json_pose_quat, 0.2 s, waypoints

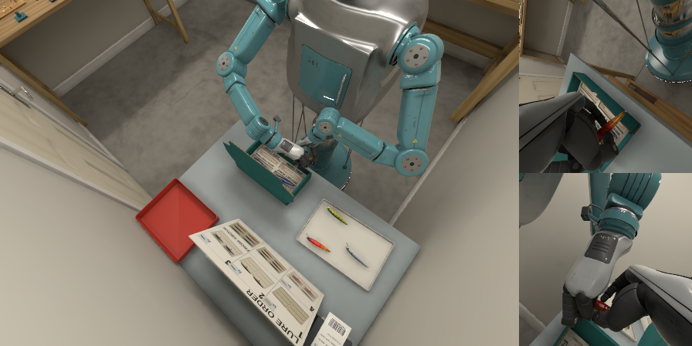R 363 113 128, -12 38 -92, -7 92 39, 11, tips 15 28 124, 15 65 126, 6 43 74. L 344 121 104, 41 43 -81, -9 90 43, 4, tips 18 -33 106, 18 -59 108, 7 -45 65. Base. Camera 719 345 1005, -23 -34 -91, -67 73 -11
{"right": {"position": [0.363, 0.113, 0.128], "rotation": [0.053, 0.047, -0.978, -0.195], "gripper": 0.011, "thumb": [0.015, 0.028, 0.124], "index": [0.015, 0.065, 0.126], "middle": [0.006, 0.043, 0.074]}, "left": {"position": [0.344, 0.121, 0.104], "rotation": [0.215, 0.005, 0.950, 0.225], "gripper": 0.004, "thumb": [0.018, -0.033, 0.106], "index": [0.018, -0.059, 0.108], "middle": [0.007, -0.045, 0.065]}, "base": [0.000, 0.000, 0.000]}

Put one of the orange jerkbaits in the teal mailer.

{"right": {"rotation": [0.053, 0.046, -0.978, -0.195], "gripper": 0.004, "thumb": [0.015, 0.033, 0.124], "index": [0.016, 0.059, 0.126]}, "left": {"gripper": 0.001, "thumb": [0.018, -0.034, 0.105], "index": [0.019, -0.057, 0.107], "middle": [0.007, -0.044, 0.066]}}
